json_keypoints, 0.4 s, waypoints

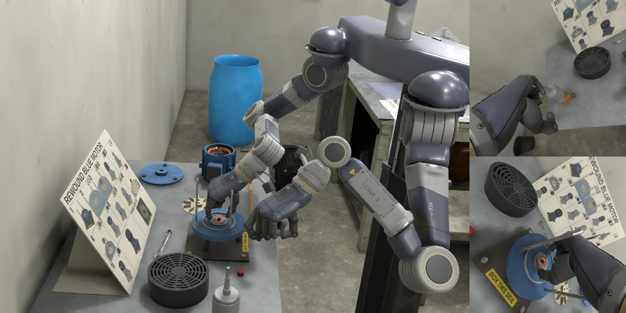R 396 -172 95, -1 -24 -97, 100 -7 1, 23, tips 15 21 125, 15 73 125, 6 43 73, -10 40 63, -22 39 57. L 419 174 235, 4 7 -100, -99 13 -3, 26, tips 16 -19 107, 16 -75 107, 6 -44 74, -10 -40 66, -21 -39 59. Base. Camera 907 1034 898, -37 -82 -43, -92 39 5
{"right": {"points": [396.4, -144.0, 211.1, 374.6, -171.0, 94.3, 417.0, -173.8, 94.8], "thumb": [15.3, 20.6, 124.7], "index": [14.6, 73.3, 125.4], "middle": [6.3, 43.0, 72.6], "ring": [-10.0, 40.2, 63.2], "little": [-21.7, 39.1, 57.1]}, "left": {"points": [414.0, 165.3, 354.9, 396.1, 177.1, 234.6, 441.6, 171.2, 236.0], "thumb": [16.1, -18.6, 106.7], "index": [16.2, -75.4, 107.4], "middle": [6.1, -43.5, 74.2], "ring": [-10.3, -40.4, 65.6], "little": [-21.2, -38.9, 59.3]}, "base": [0.0, 0.0, 0.000]}

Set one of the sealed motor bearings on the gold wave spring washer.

{"right": {"points": [396.5, -144.9, 214.4, 374.9, -171.4, 97.5, 416.5, -174.0, 97.9], "thumb": [15.3, 22.6, 124.7], "index": [14.6, 72.9, 125.4], "middle": [6.3, 43.1, 74.6], "ring": [-9.9, 40.2, 66.3], "little": [-20.7, 39.1, 59.1]}, "left": {"points": [414.1, 165.3, 355.3, 396.3, 177.0, 235.0, 441.5, 171.3, 236.4], "thumb": [16.2, -18.3, 106.7], "index": [16.1, -75.5, 107.3], "middle": [6.1, -43.6, 74.1], "ring": [-10.3, -40.3, 65.5], "little": [-21.5, -38.9, 58.8]}, "base": [-0.2, 0.7, -0.001]}
